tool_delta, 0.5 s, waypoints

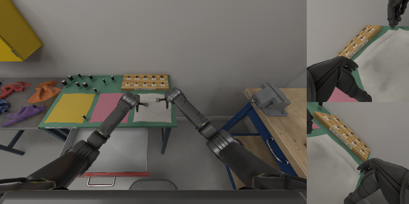R 89 615 477, 0 100 0, 0 0 100, 75, tips 12 -5 105, 18 83 106, 3 83 105, -10 83 102, -23 82 89. L -102 619 455, -1 100 2, 1 2 -100, 75, tips 13 4 105, 17 -83 105, 3 -83 105, -11 -84 102, -23 -83 88. Base. Head 0 52. Camera 1496, 0 79 61, 100 0 0

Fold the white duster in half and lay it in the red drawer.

R500500500500500500499t500500500i501500500m500500500r500500500l500500500 L511474506498501500500t500500500m500500500r500500500l500500500 B500500500 E500500
